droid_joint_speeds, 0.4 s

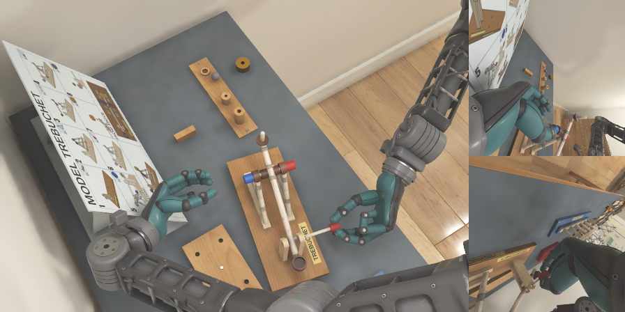R joints 16 33 -82 117 -5 -18 -87, 276 130 103, 76 65 -5, -58 64 -50, 10, tips 14 34 124, 24 59 126, 6 58 125, -10 43 55. L joints 48 26 -46 40 120 -96 6, 525 165 164, -77 -64 -1, -56 66 50, 30, tips 15 -24 124, 24 -69 125, 7 -70 125, -10 -40 66. Torso joints 472. Base. Camera 288 535 1108, 20 -42 -89, -93 -36 -4

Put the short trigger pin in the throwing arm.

[0.00, -0.03, 0.02, -0.01, -0.01, -0.02, 0.01, 1.00, 0.000, 0.000, 0.000, 0.000, 0.000, 0.000, 0.000, 0.000, 0.000, 0.000, 0.000, 0.000, 0.00, 0.00, 0.00, -0.01, 0.00, 0.00, 0.00, 0.68, 0.000, 0.000, 0.000, 0.000, 0.000, 0.000, 0.000, 0.000, 0.000, 0.000, 0.000, 0.000, 0.000, 0.000, 0.000, 0.000]
